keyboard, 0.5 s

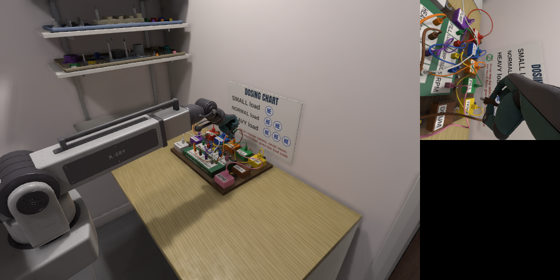R 96 498 904, 58 80 -11, 14 3 99, 0, tips 17 38 103, 19 59 103, 7 32 70, -8 28 64, -17 31 56. Base. Camera 693, -1 49 87, 100 3 0

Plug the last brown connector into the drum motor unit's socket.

> d55 f76 s24 k1 q1 l7
